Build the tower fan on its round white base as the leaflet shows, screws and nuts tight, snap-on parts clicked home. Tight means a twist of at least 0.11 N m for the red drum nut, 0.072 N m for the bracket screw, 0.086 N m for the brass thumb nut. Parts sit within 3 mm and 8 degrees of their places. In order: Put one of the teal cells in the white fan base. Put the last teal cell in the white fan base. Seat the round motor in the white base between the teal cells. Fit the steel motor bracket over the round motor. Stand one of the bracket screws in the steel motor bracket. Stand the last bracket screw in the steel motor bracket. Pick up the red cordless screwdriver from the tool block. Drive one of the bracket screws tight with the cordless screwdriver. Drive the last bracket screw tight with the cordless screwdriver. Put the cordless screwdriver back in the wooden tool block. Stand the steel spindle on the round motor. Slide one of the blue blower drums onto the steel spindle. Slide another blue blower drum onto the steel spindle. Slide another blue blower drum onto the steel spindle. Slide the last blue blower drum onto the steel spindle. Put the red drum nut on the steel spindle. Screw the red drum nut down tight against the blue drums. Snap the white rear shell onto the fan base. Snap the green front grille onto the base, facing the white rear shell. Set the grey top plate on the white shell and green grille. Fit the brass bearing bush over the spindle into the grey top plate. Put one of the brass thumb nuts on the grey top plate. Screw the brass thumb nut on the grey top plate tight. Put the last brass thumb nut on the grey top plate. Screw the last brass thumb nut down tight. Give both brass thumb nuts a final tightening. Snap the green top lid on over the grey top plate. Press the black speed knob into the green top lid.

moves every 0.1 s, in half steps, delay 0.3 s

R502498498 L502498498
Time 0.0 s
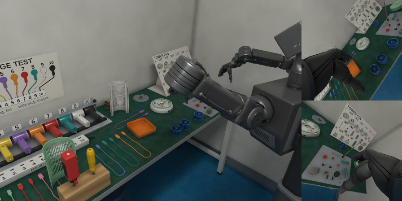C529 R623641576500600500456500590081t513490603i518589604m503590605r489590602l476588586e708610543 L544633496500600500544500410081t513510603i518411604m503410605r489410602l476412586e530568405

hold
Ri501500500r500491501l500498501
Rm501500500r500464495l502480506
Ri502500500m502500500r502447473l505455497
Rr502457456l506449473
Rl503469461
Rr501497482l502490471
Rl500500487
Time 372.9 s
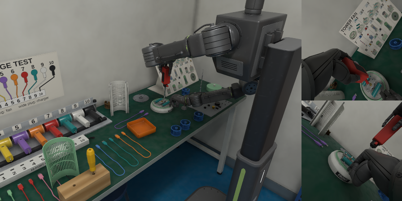C529 R542687570463586535438449560000t517537567i514541605m505537563r491534556l481532550e641631532 L535639588501600499544499410035t513485605i518437605m504437605r490437602l477441592e510584500

L498498500
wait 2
L500498500
R502512500
hold
Lt505457480r500506499
L500500500
L500504500
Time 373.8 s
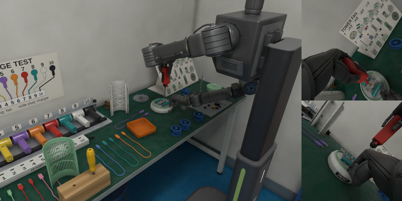C529 R542687570463586535438449560000t517537567i514540605m505537563r491534556l481532550e641631532 L535639588501600499544499410035t513485605i518437605m504437605r490437602l477441592e510584500

L500508500
L500512500
L500514498
hold
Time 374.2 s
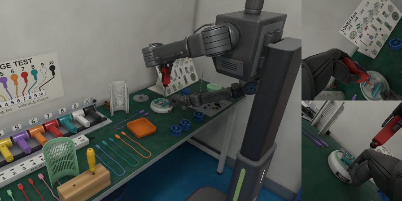C529 R542687570463586535438449560000t517537567i514541605m505537563r491534556l481532550e641631532 L535640588501600499544499410035t515485605i518436605m504437605r490437602l477441592e510584500

R500512502 L498510498
Lt501457480
R500514502i501496498
hold
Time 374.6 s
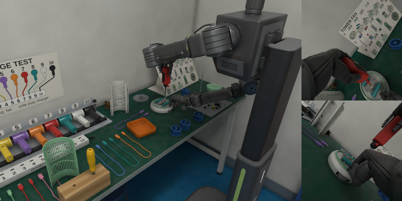C529 R542687569463586535438449560000t517537567i514541605m505537563r491534556l481532550e641631532 L535640588501600500544500410035t516484605i518436605m504437605r490438602l477441592e511584500

Ri501495498
R500514502
hold
Ri501494498 Lt500457480
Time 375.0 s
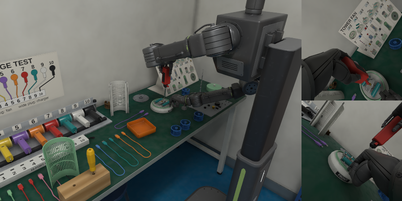C529 R542687569463586535438449560000t517537567i514542605m505537563r491534556l481532550e641631532 L535640588501600499544499410035t515484605i518436605m504437605r490438602l477441592e511584500

hold
Ri501495498 L498510500
Ri501494497
Ri501493497
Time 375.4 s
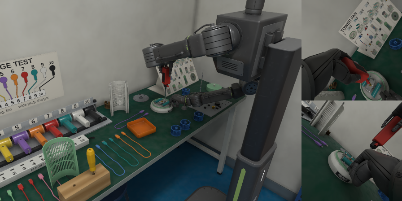C529 R542687569463586535438449560000t517537567i514542605m505537562r491534556l481532550e641631532 L535640588501600500544499410035t515485605i518436605m504437605r490437602l477441592e511584500

Ri502491496
Ri501493497
Ri501492497
L498510498
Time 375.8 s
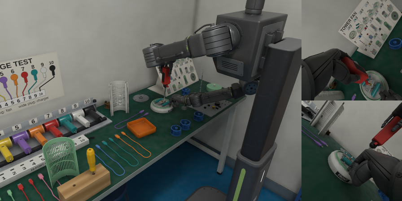C529 R542687569463586535438449560000t517537567i514542605m505537563r491534556l481532550e641631532 L535640588501600499544499410035t513485604i518436605m504437605r490437602l477441592e511585500

hold
R500512502i502491496
R500512502i502490496
R500514502
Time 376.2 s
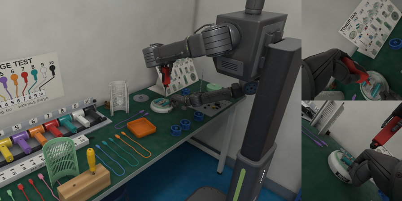C529 R542687570463586535438449560000t517537567i514541605m505537562r491534556l481532550e641631532 L535640588501600500544499410035t513485604i518436605m504437605r490437602l477441592e511585500

hold
hold
R500514498 L496510498
hold
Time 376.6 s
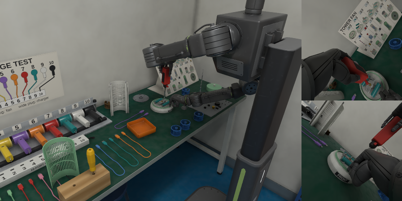C529 R542687570463586535438449560000t517537567i515540605m505537563r491534556l481532550e641631532 L535640588501600499544499410035t513485604i518436605m504437605r490437602l477441592e511585500

hold
hold
hold
Ri501490496
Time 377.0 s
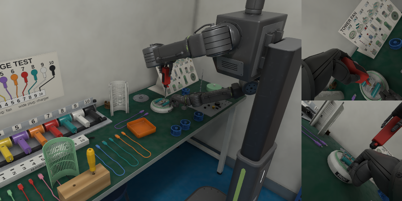C529 R542687570463586535438449560000t517537567i515541605m505537563r491534556l481532550e641631532 L535641588501600499544499410035t513485604i518436605m504437605r490437602l477441592e511585500

L498508500
Ri501491496
Ri501492497
L498510498
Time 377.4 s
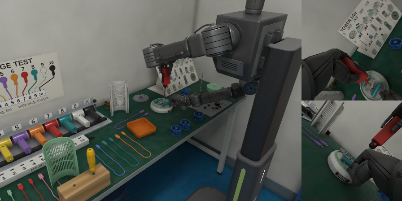C529 R542687570463586535438449560000t517537567i514540605m505537562r491534556l481532550e641631532 L535641588501600499544499410035t513485604i518436605m504437605r490437602l477441592e511585500

hold
hold
hold
hold
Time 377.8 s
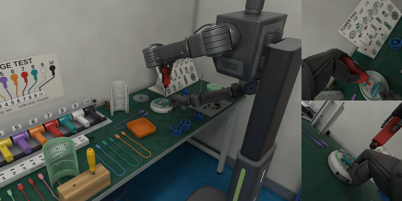C529 R542687570463586535438449560000t517537567i514540605m505537563r491534556l481532550e641631532 L535641588501600499544499410035t513485604i518436605m504437605r490437602l477441592e511585500

Ri501493497
hold
Ri501492497
L498510500
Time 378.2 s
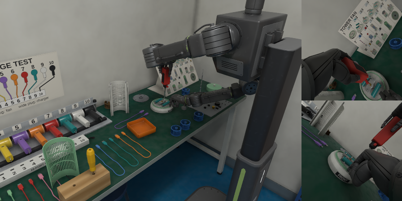C529 R542687570463586535438449560000t517537567i514540604m505537562r491534556l481532550e641631532 L535641588501600499544499410035t513485604i518436605m504437605r490437602l477441592e511585500

hold
hold
Ri501493497
L498508498
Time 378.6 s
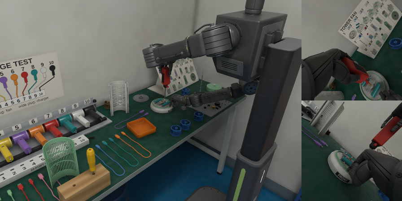C529 R542687570463586535438449560000t517537567i514540604m505537563r491534556l481532550e641631532 L535641588501600499544499410035t513485604i518436605m504437605r490437602l477441592e511585500

hold
Ri501493497 L498510498
Ri501493497
hold
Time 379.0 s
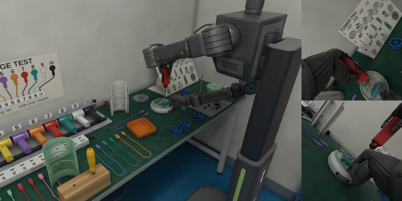C529 R542687570463586535438449560000t517537567i515539604m505537563r491534556l481532550e641631532 L535641588501600500544499410035t513485604i518436605m504437605r490437602l477441592e511585500

Ri501493497 L500508498
Ri501493497
hold
Ri501492497 L498510500
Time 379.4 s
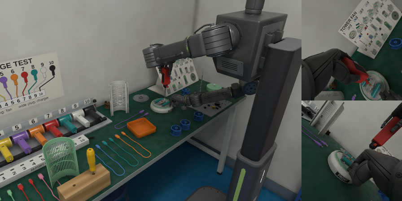C529 R542687570463586535438449560000t517537567i514541605m505537563r491534556l481532550e641631532 L535641588501600500544499410035t513485604i518436605m504437605r490437602l477441592e511585500

hold
hold
hold
Ri501493497
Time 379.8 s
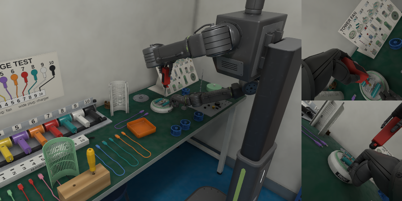C529 R542687570463586535438449560000t517537567i514541605m505537562r491534556l481532550e641631532 L535641588501600500544499410035t513485604i518436605m504437605r490437602l477441592e511585500

hold
hold
Ri501493497 L498508498
Ri501493497
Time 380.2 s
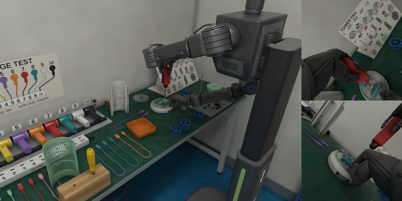C529 R542687570463586535438449560000t517537567i514540604m505537563r491534556l481532550e641631532 L535641588501600500544499410035t513485604i518436605m504437605r490437602l477441592e511585500

hold
hold
hold
hold
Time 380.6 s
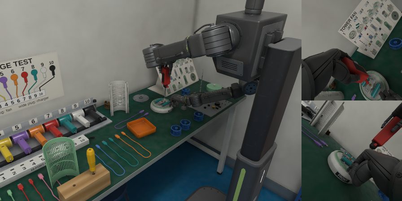C529 R542687570463586535438449560000t517537567i515539604m505537563r491534556l481532550e641631532 L535641588501600500544499410035t513485604i518436605m504436605r490437602l477441592e511585500

hold
L498510498
hold
L498508498
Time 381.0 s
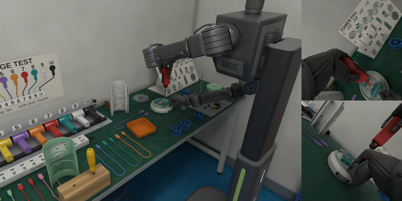C529 R542687570463586535438449560000t517537567i515539604m505537563r491534556l481532550e641631532 L535641588501600500544499410035t513485604i518436605m504436605r490437602l477441592e511585500

hold
Ri501494497
hold
Ri501495497 L498510498
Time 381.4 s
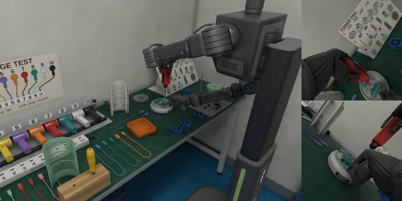C529 R542687570463586535438449560000t517537567i515539604m505537563r491534556l481532550e641631532 L535641588501600500544499410035t513485604i518436605m504436605r490437602l477441592e511585500

Ri501495497
Ri500497499
Ri501493497
Ri501492497
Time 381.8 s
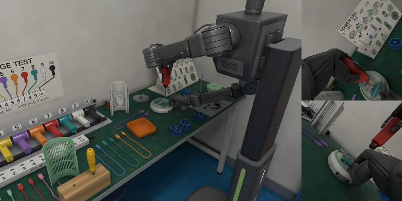C529 R542687570463586535438449560000t517537567i514541605m505537563r491534556l481532550e641631532 L535641588501600500544499410035t513485604i518436605m504436605r490437602l477441592e511585500

hold
hold
Ri501491497
hold
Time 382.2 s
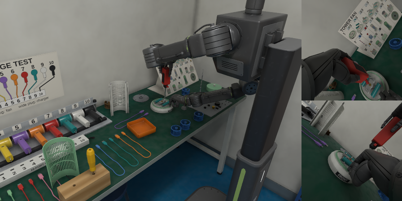C529 R542687570463586535438449560000t517537567i514542605m505537562r491534556l481532550e641631532 L535641588501600500544499410035t513485604i518436605m504436605r490437602l477441592e511585500

Ri501493497
Ri501492497 L496508500
Ri501493498
R502514500
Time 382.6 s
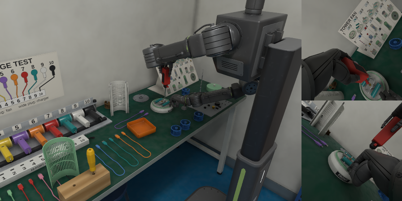C529 R542687570463586535438449560000t517537567i514541605m505537562r491534556l481532550e641631532 L535641588501600500544499410035t513485604i518436605m504436605r490437602l477441592e511585500

hold
hold
hold
hold
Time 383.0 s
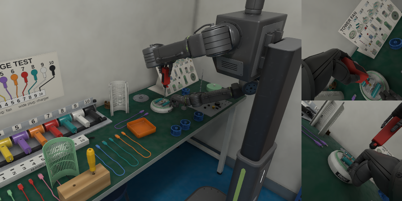C529 R542687570463586535438449560000t517537567i514540604m505537563r491534556l481532550e641631532 L535641588501600500544499410035t513485604i518436605m504436605r490437602l477441592e511585500

Ri501494498
hold
hold
L498510500
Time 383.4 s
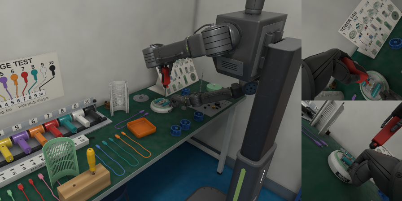C529 R542687570463586535438449560000t517537567i514540604m505537563r491534556l481532550e641631532 L535641588501600500544499410035t513485604i518436605m504436605r490437602l477441592e511585500

hold
hold
Ri501494497
hold
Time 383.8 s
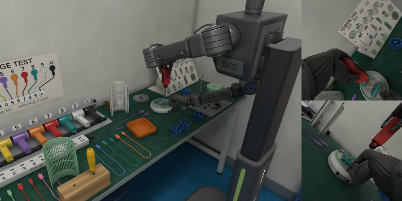C529 R542687570463586535438449560000t517537567i514540605m505537563r491534556l481532550e641631532 L535641588501600500544499410035t513485604i518436605m504436605r490437602l477441592e511585500

hold
Ri501494497
Ri501494497
Ri501494497 L498508498
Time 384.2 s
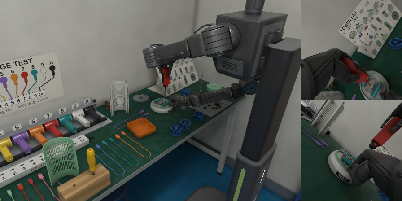C529 R542687570463586535438449560000t517537567i514540604m505537563r491534556l481532550e641631532 L535641588501600500544499410035t513485604i518436605m504436605r490437602l477441592e511585500

Ri501494497
Ri501495497
hold
Ri501496498
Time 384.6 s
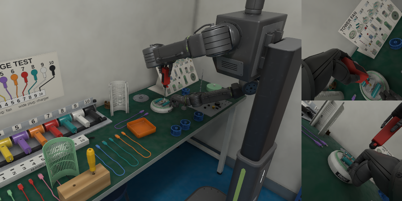C529 R542687570463586535438449560000t517537567i515540604m505537562r491534556l481532550e641631532 L535641588501600500544499410035t513485604i518436605m504436605r490437602l477441592e511585500

L500510498
Ri500497498
Ri500497498 L498510498
Ri500498498 L498508500
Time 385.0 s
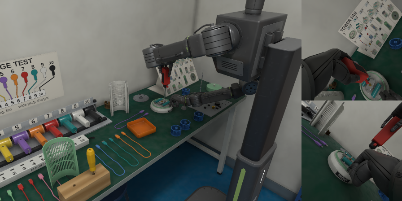C529 R542687570463586535438449560000t517537567i515540604m505537563r491534556l481532550e641631532 L535641588501600500544499410035t512485604i518436605m504436605r490437602l477441592e511585500

Ri500498499
Ri500499499
Ri500499499
Ri500499499
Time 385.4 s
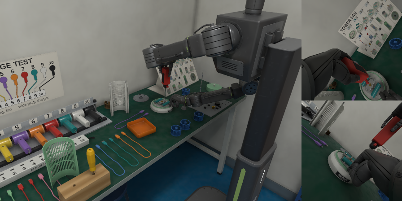C529 R542687570463586535438449560000t517537567i514540604m505537563r491534556l481532550e641631532 L535641588501600500544499410035t512485604i518436605m504436605r490437602l477441592e511585500

Ri500500499
Ri500500499
Ri500501500
hold
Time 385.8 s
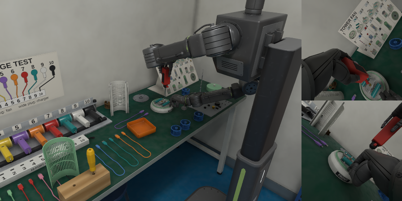C529 R542687570463586535438449560000t517537567i514541605m505537563r491534556l481532550e641631532 L535641588501600500544499410035t512485604i518436605m504436605r490437602l477441592e511585500

hold
Ri499501500
Ri499502500 L498510498
Lt504457480r501507499
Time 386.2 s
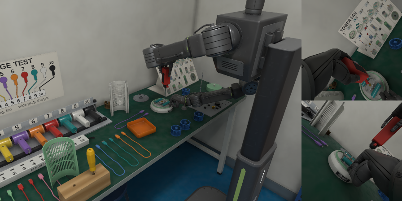C529 R542687569463586535438449560000t517537567i514541605m505537563r491534556l481532550e641631532 L535641588501600500544499410035t512485604i518437605m504436605r490437602l477441592e511585500

Ri499502500
Ri499502500
Ri499502500 L496510500
Ri499503500
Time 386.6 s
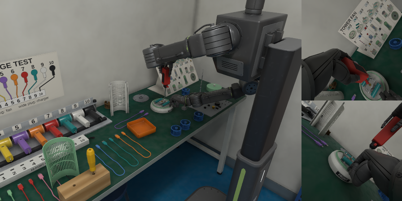C529 R542687569463586535438449560000t517537567i514541605m505537563r491534556l481532550e641631532 L535641588501600500544499410035t513485604i518436605m504436605r490437602l477441592e511585500

Ri499503500
Ri499503500
Ri499503500
Ri499503500
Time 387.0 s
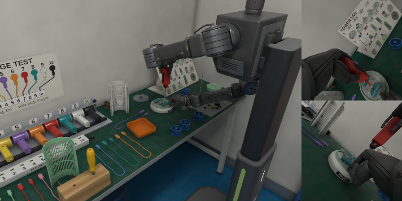C529 R542687569463586535438449560000t517537567i514542605m505537563r491534556l481532550e641631532 L535641588501600500544499410035t513485604i518436605m504436605r490437602l477441592e511585500

Ri499503500
Ri499503500
Ri499503500
Ri499504500
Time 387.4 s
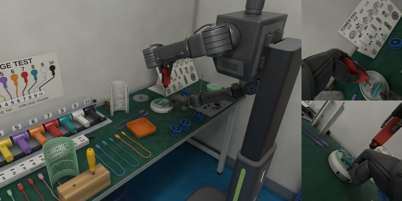C529 R542687569463586535438449560000t517537567i514542605m505537563r491534556l481532550e641631532 L535641588501600500544499410035t513485604i518436605m504436605r490437602l477441592e511585500

Ri499504500
Ri499504500
Ri499504500
Ri499504500
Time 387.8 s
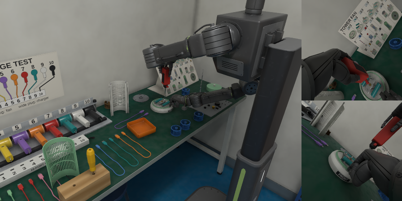C529 R542687569463586535438449560000t517537567i514542605m505537563r491534556l481532550e641631532 L535641588501600500544499410035t513485604i518436605m504436605r490437602l477441592e511585500

Ri499504500
Ri499504500
Ri499504500
hold
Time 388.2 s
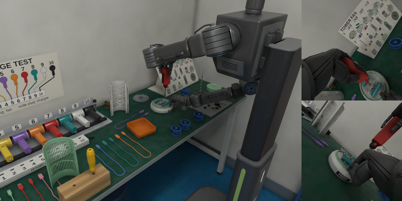C529 R542687569463586535438449560000t517537567i514542605m505537563r491534556l481532550e641631532 L535641588501600500544500410035t513485604i518436605m504436605r490437602l477441592e511585500

hold
R500514504 L498502500
L498494500
L498488502
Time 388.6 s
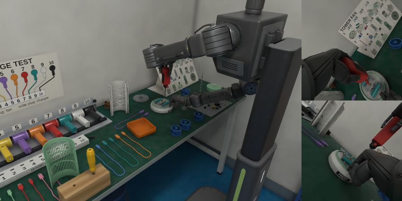C529 R542687569463586535438449560000t517537567i514542605m505537563r491534556l481532550e641631532 L535641588501600500544499410035t513485604i518436605m504436605r490437602l477441592e511585500

L498482502
L498482502
R500512504i499505501 Lt505457480
hold
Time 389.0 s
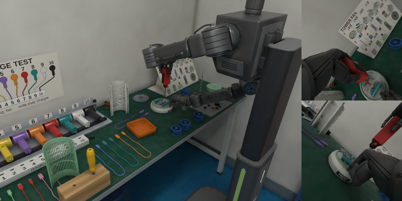C529 R542687569463586535438449560000t517537567i514542605m505537563r491534556l481532550e641631532 L535640588501600499544499410035t513485604i518436605m504436605r490436602l477441592e511585500

L500498500
hold
hold
hold
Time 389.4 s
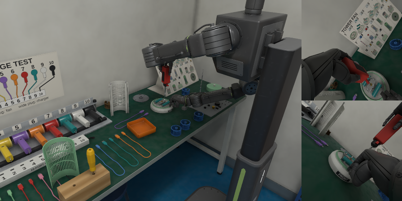C529 R542687569463586535438449560000t517537567i514542605m505537563r491534556l481532550e641631532 L535638588501600499544499410035t514485605i518436605m504437605r490437602l477441592e510584500

Ri499506501
Ri499506501 L500500502
Ri499506501
Ri499506501
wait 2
Ri499507501 L498498498
Ri499507501
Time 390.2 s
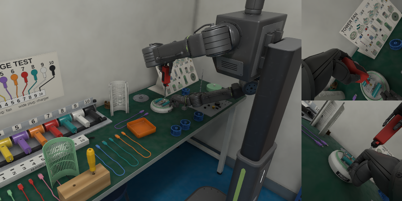C529 R542687569463586535438449560000t517537567i514542605m505537563r491534556l481532550e641631532 L535639588501600499544499410035t514485605i518436605m504437605r490437602l477441592e510584500

Ri499507501 L498500498
Ri499507501 L500504500
hold
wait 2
Lt502457480i499527491
